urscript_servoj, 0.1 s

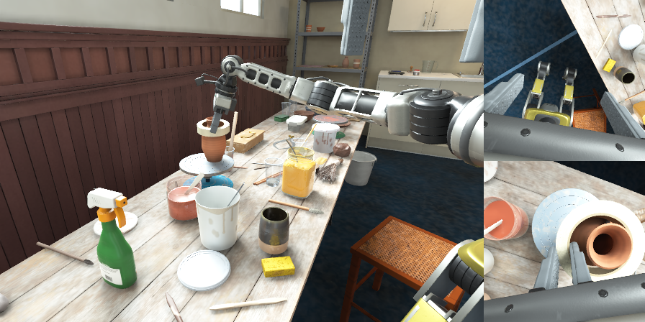R joints 73 80 -48 51 -108 89 -20, 401 -710 230, 28 -16 -95, -23 -97 9, 16. L joints 151 -4 -127 52 -21 105 -135, 404 -3 493, 0 0 -100, 0 -100 0, 110. Torso joints 342. Camera 603 188 491, -29 -88 -38, -95 32 1
servoj([1.2697, 1.3883, -0.8335, 0.8905, -1.8836, 1.5485, -0.3430]) # right
rq_move(217) # right
servoj([2.6346, -0.0768, -2.2145, 0.9128, -0.3686, 1.8339, -2.3633]) # left
rq_move(0) # left
set_torso([0.342])

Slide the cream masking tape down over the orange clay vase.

servoj([1.2611, 1.3921, -0.8352, 0.8961, -1.8769, 1.5406, -0.3401]) # right
rq_move(255) # right
servoj([2.6352, -0.0760, -2.2145, 0.9142, -0.3687, 1.8334, -2.3632]) # left
